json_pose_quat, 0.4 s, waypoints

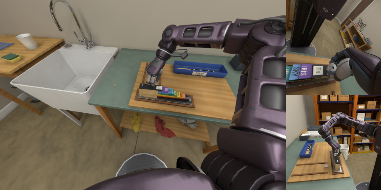R 448 -132 974, 0 0 -100, -59 81 0, 20, tips 12 24 104, 20 55 105, 5 57 105, -9 36 47, -18 35 43. Base. Camera 126 -16 1304, 61 -11 -79, -18 -98 0
{"arm": {"position": [0.448, -0.132, 0.974], "rotation": [0.002, -0.308, 0.951, 0.000], "gripper": 0.020, "thumb": [0.012, 0.024, 0.104], "index": [0.020, 0.055, 0.105], "middle": [0.005, 0.057, 0.105], "ring": [-0.009, 0.036, 0.047], "little": [-0.018, 0.035, 0.043]}, "base": [0.000, 0.000, 0.000]}

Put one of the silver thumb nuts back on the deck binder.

{"arm": {"position": [0.448, -0.131, 0.960], "rotation": [0.002, -0.308, 0.951, -0.001], "gripper": 0.004, "thumb": [0.012, 0.032, 0.102], "index": [0.020, 0.052, 0.104], "middle": [0.005, 0.052, 0.104]}}
